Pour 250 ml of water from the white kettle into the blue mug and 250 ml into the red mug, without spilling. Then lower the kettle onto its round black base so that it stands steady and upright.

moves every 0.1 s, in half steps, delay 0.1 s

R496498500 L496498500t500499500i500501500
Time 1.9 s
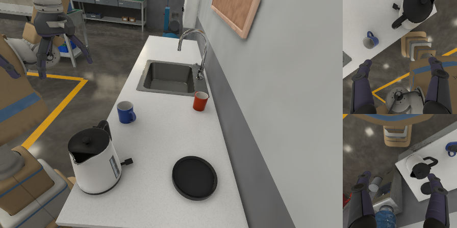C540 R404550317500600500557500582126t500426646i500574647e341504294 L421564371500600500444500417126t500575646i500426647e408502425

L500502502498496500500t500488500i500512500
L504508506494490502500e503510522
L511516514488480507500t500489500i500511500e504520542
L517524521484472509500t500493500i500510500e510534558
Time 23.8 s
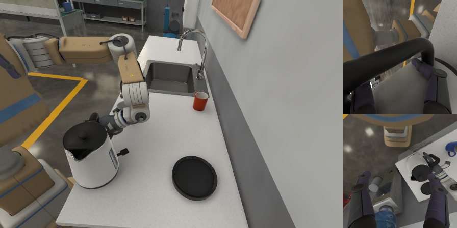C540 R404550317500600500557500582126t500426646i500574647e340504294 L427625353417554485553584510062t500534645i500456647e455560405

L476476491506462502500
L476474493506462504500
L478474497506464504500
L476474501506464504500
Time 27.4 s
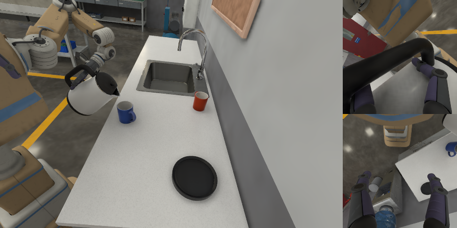C540 R404550317500600500557500582126t500426646i500574647e341504294 L396607411455541420450562560065t500535645i500454647e378543469

L518482495505506520500i500486496
L522484495505502530500e570496495
L528478495508500536500i500486496e578490489
L530472495508500536500e579484481
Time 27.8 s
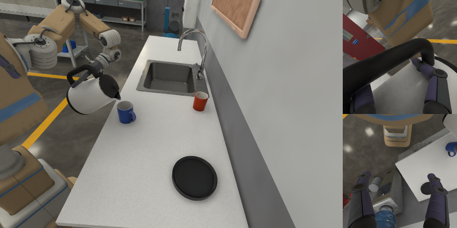C540 R404550317500600500557500582126t500426646i500574647e341504294 L399604410446534423443553563064t500536646i500455646e389543469

L526468495507500528500e565478477
L522468495505500522500e555476476
L520470497505500518500i500485497e549476474
L518474497505500516500e545480474
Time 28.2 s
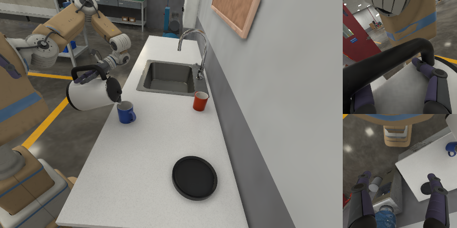C540 R404550317500600500557500582126t500426646i500574647e340504294 L405600410440524424433537565063t500536646i500456646e403540465

L514478495505500514500e537482476
L510484496504498510500e527484481
L504488498504498506500
L500490498
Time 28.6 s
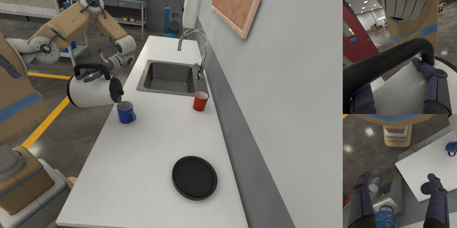C540 R404550317500600500557500582126t500426646i500574647e340504294 L409596409437517424429527565063t500536646i500456646e411537460

L498490498504500502500
L500490496
L500490496504500502500
Li500486497
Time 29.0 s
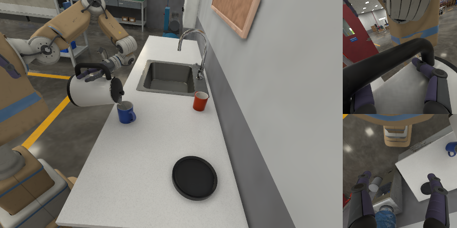C540 R404550317500600500557500582126t500426646i500574647e340504294 L410595409437516424428525565064t500536646i500456646e413537459

L498492498502500502500
L500490498
L500490498504500502500
L498490496504500502500
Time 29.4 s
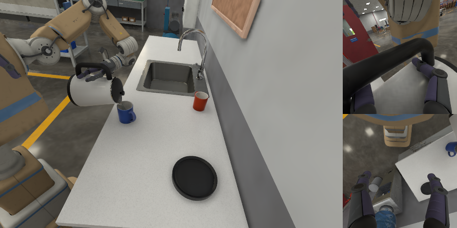C540 R404550317500600500557500582126t500426646i500574647e340504294 L411595409436514424428524565064t500536646i500456647e415536458

L498490496504500502500
L500490496504500502500
L500490498504500502500
L500490498504500502500
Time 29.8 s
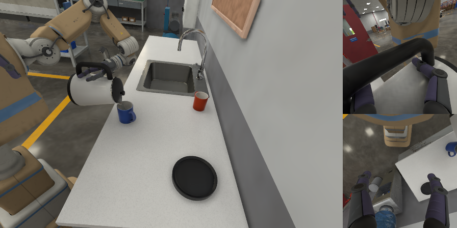C540 R404550317500600500557500582126t500426646i500574647e340504294 L411594409436514424428522565064t500536646i500456647e416535457

L500490498504500504500i500487497
L500490496
L500490496502500502500
L500490496502500502500
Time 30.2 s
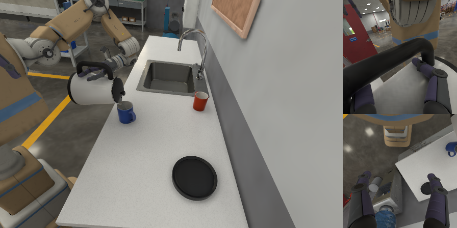C540 R404550317500600500557500582126t500426646i500574647e340504294 L412593409435512425427520566063t500536646i500456647e418534455

hold
L496492498504500502500
L496494498
hold
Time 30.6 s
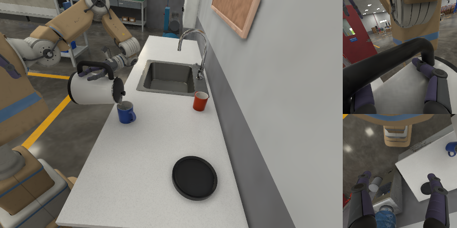C540 R404550317500600500557500582126t500426646i500574647e340504294 L413593409435511425427520566063t500536646i500456647e419533454

hold
hold
hold
L494494498504498498500
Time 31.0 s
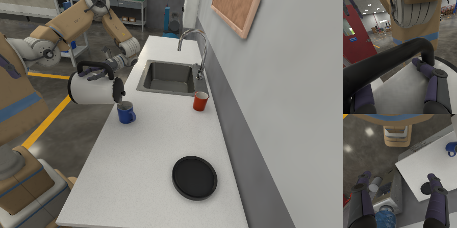C540 R404550317500600500557500582126t500426646i500574647e340504294 L413593409435511425427519566063t500536646i500456647e419533454

L484502499502500492500
L472512499501500482500
L462522502501500472500
L454528504500500464500e418516544
